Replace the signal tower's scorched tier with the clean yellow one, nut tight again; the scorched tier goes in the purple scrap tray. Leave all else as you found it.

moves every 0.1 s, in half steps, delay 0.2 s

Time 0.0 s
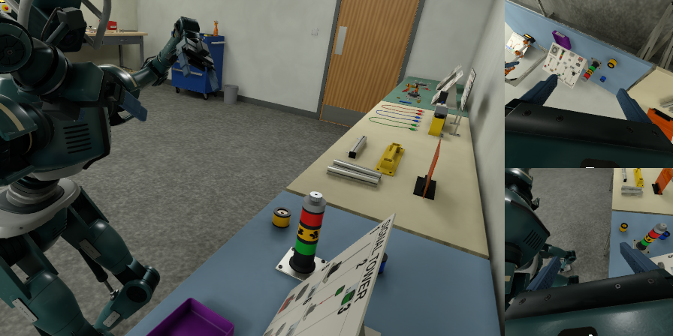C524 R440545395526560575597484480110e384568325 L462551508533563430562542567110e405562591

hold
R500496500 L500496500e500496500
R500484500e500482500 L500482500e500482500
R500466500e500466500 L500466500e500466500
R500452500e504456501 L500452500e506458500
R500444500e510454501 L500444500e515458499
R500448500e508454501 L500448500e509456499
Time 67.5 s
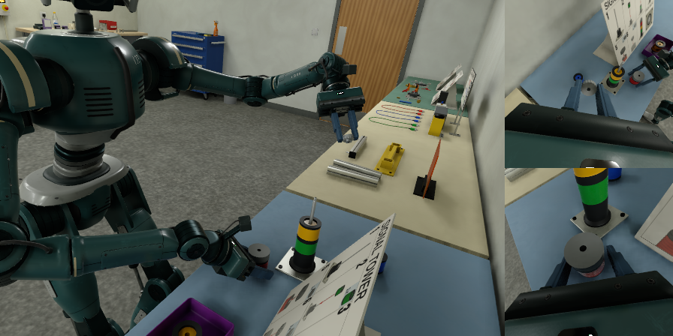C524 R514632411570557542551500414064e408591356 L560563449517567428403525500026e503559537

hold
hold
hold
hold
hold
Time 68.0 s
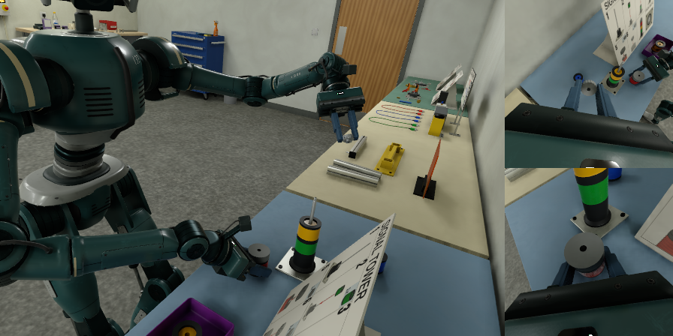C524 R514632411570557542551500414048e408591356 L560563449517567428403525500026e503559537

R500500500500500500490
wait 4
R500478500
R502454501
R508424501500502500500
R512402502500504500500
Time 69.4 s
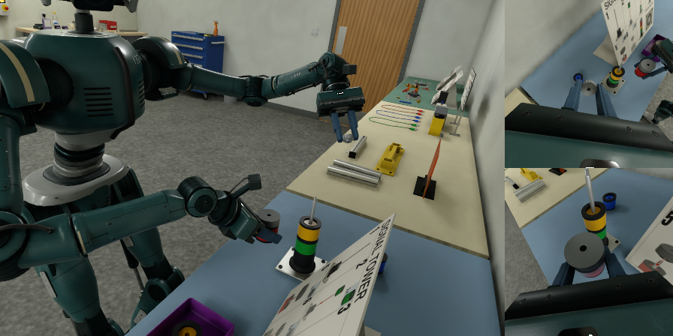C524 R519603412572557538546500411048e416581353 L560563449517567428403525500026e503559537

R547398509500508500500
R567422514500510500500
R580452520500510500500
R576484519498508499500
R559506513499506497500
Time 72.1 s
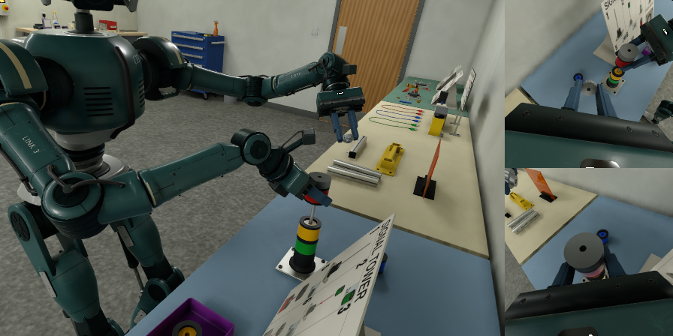C524 R542587417577557529536500407048e436573367 L560563449517567428403525500026e503559537

R498538499
R500536500
R498532499
R498524499
R498522499
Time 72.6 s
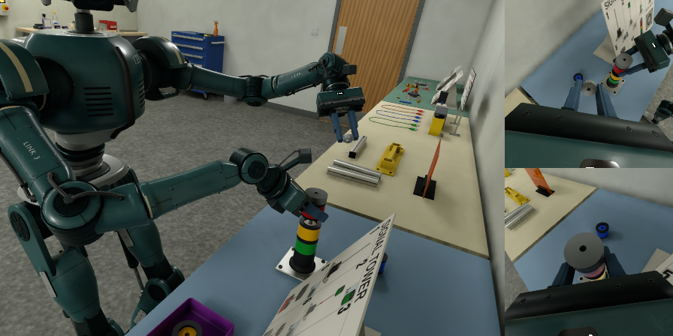C524 R542597417577557529536500407048e434577368 L560563449517567428403525500026e503559537

R498518499
R498510499
hold
hold
R500500500500500500500
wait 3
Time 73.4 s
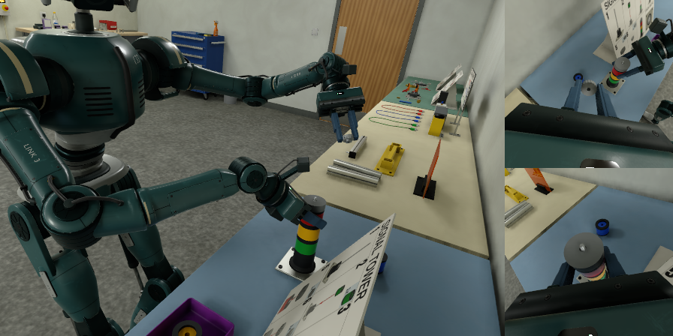C524 R542601417577557529536500407048e433580369 L560563449517567428403525500026e503559537

R500500500500500500512 L494504492506502502500
R496500499500500500516 L487508481514502502500
R484496492 L479512468522500505500
R467492485499500502511 L474514458528500505500
R446482480 L471516455532500506500
R427474474500500500505 L470518452534500507500
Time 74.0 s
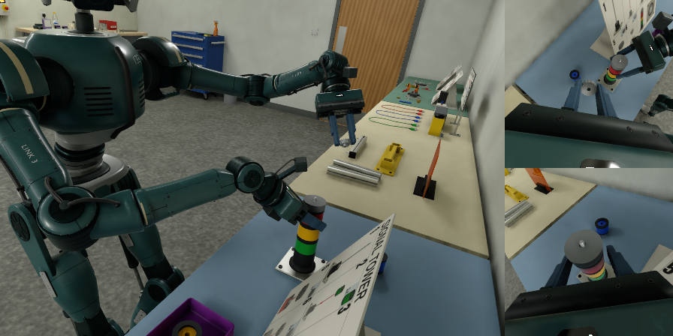C524 R539600416577557529536500407073e431580366 L556566443514577438402521504026e506555529

R415466470 L470518452535500508500
R413462471 L467518453535500508500
R418464475 L469516454535500508500
R425466477 L469516454534500507500
R444476484 L469516454534500507500
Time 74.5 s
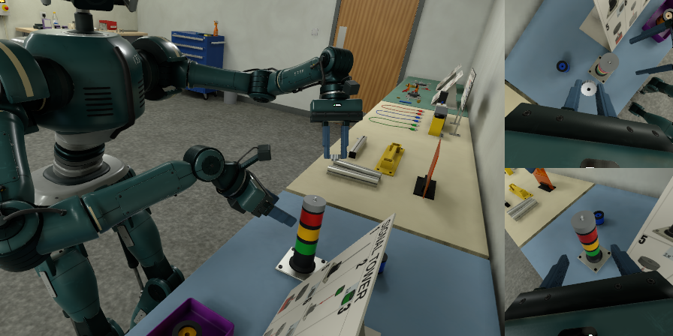C524 R520592409577557529535499406078e418580355 L549570431509592462401513508026e508549513

R463484490502500501503 L469518454534500507500
R480492496 L470520456531500508500
L473524461529500508500
L482532473522500505500
L489540484512500502500
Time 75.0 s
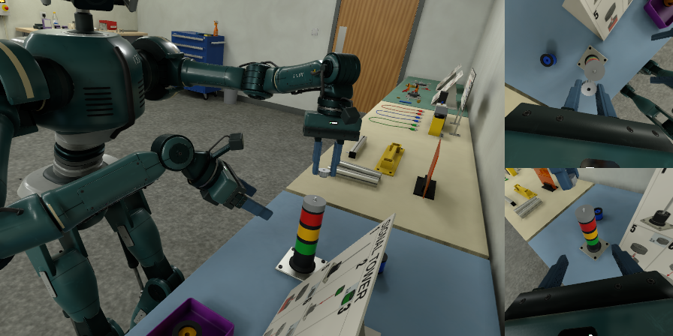C524 R509588406577557529535500406081e408578348 L541575419501600492401502511026e504541488

L496540494504500499500
L498534499
L500520500
hold
hold
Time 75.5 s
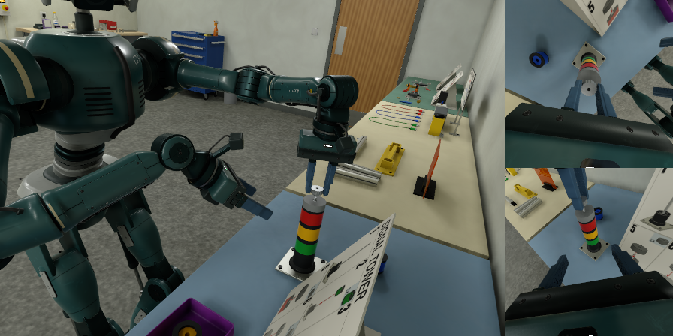C524 R509588406577557529535500406081e408578348 L539585416500600500401500511026e500543479

hold
L500504500
L500508500
L500512500
L500510500
L500506500
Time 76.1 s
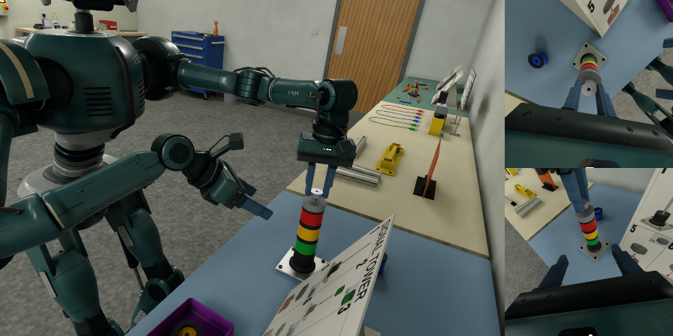C524 R509588406577557529535500406081e408578348 L539586416500600500401500511026e500544479

hold
hold
L500502500500544500500
L500502500499588502500
L500502500499606502500
L500502500500606500500
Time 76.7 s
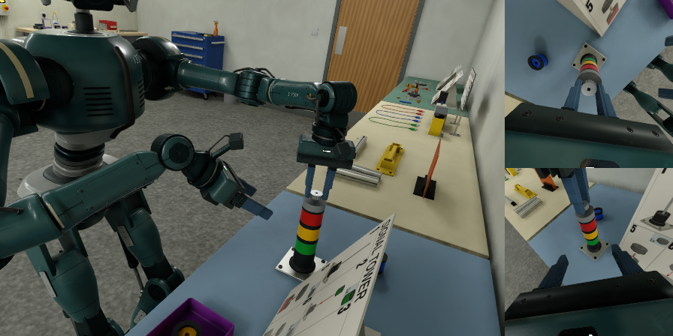C524 R509588406577557529535500406081e408578348 L539586416500600500402500522026e500544479

L500502500500606500500
L500502500499606502500
L500502500499606502500
L500502500500608500500
L500502500500608500500
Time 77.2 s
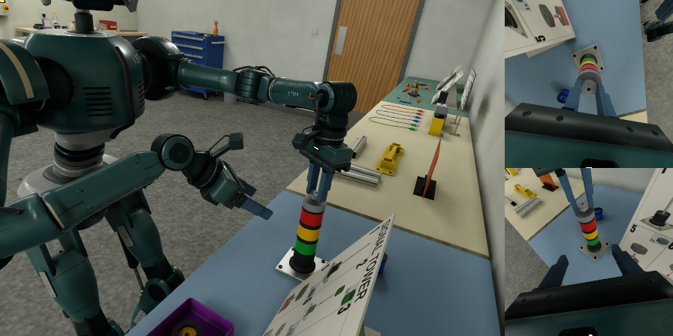C524 R509588406577557529535500406081e408578348 L539587416500600500463500593026e501543479

L500502500499606502500
L500502500499606502500
L500502500500608500500
L500502500500606500500
L500502500499606502500
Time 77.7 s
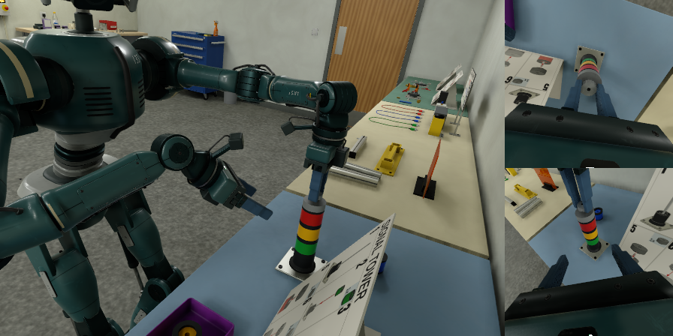C524 R509588406577557529535500406081e408578348 L539587416500600500556500583026e501542479

L500502500499606502500
L500502500499606502500
L500502500499606502500
L500502500499608502500
L500502500499608502500
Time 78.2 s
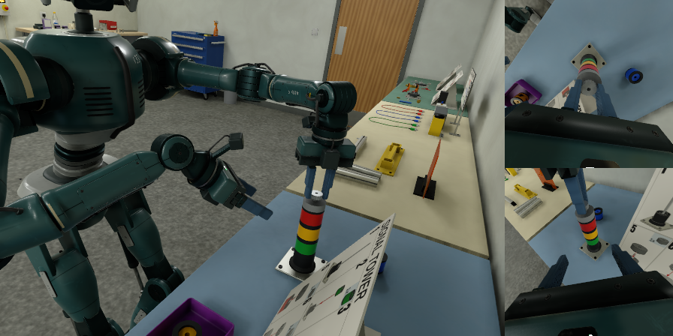C524 R509588406577557529535500406081e408578348 L539587416501600500600499500026e501542480

L500502500499606502500
L500502500499606502500
L500502500501606503500
L500502500501606503500
L500502500499608502500
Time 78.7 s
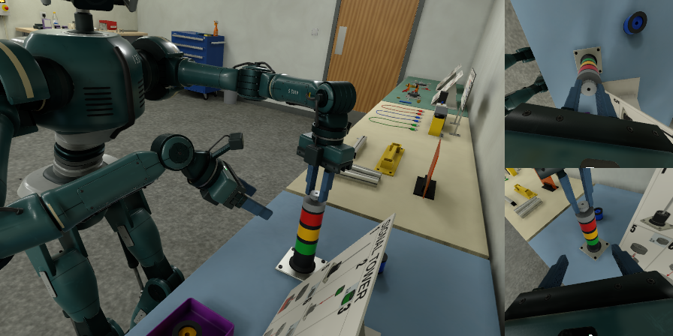C524 R509588406577557529535500406081e408578348 L539587416501600500556499417026e501541480

L500502500499608502500
L500502500500606500500
L500502500500606500500
L500500500500600500500
L500500500500564500500
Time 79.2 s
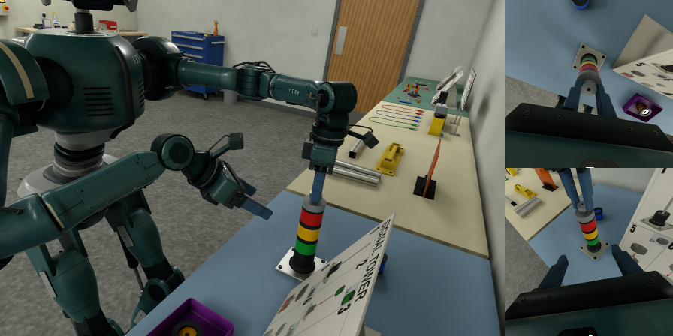C524 R509588406577557529535500406081e408578348 L539587416500600500453500412026e501540480

hold
hold
hold
L500502500500500500510
L500502500500500500507
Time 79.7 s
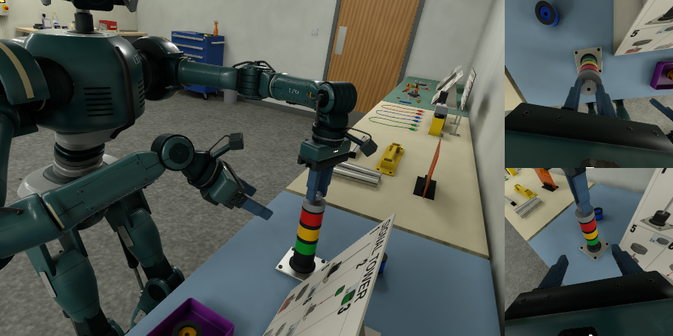C524 R509588406577557529535500406081e408578348 L539587416500600500424500435026e501540480

hold
hold
L500498500500476500500
L500498500500432500500
L500500500500398500500
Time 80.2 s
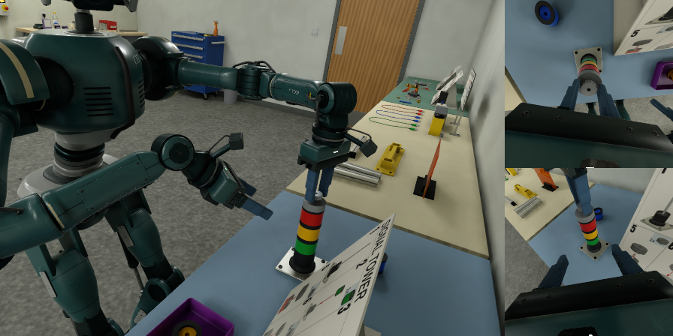C524 R509588406577557529535500406081e408578348 L539587416500600500425500434033e501540480

L500500500502388501500
L500500500502386501500e497506497
L500500500500386500500
L500502500500386500500
L500500500501388498500
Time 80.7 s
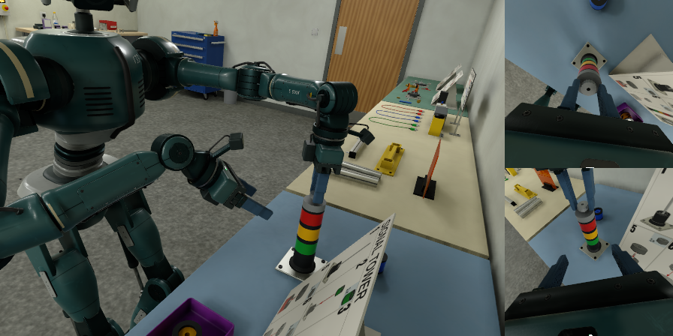C524 R509588406577557529535500406081e408578348 L539587416500600500508500400033e501541479

L500500500501388498500
L500500500500386500500
L500500500500386500500
L500500500500388500500
L500500500500386500500
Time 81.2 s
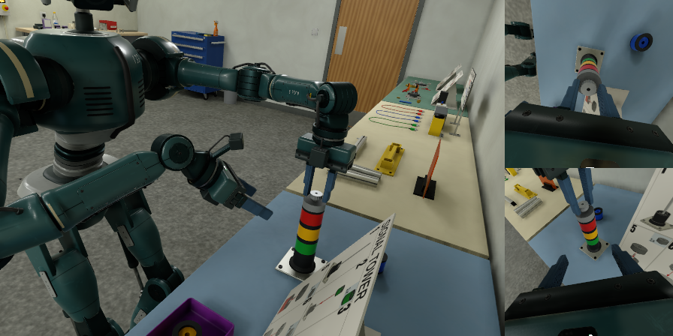C524 R509588406577557529535500406081e408578348 L539587416500600500594500466033e501541480

L500500500500386500500
L500500500502386501500
L500500500503388499500
Re502500501 L500500500501388498500e499510497
L500500500501386498500
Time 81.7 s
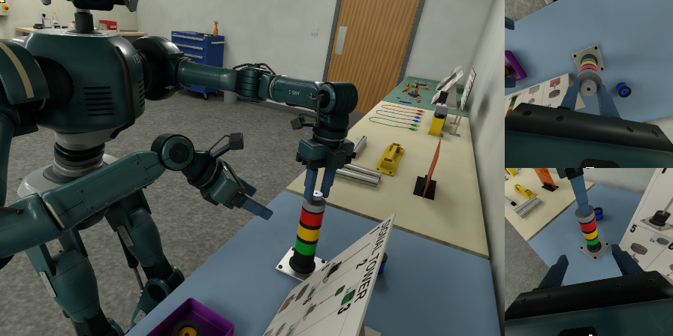C524 R509588406577557529535500406081e408578348 L539587416499600500583500555033e501542480

L499500502500386500500
L500500500500386500500
L500500500500386500500
L500500500502388501500
L500500500502388501500
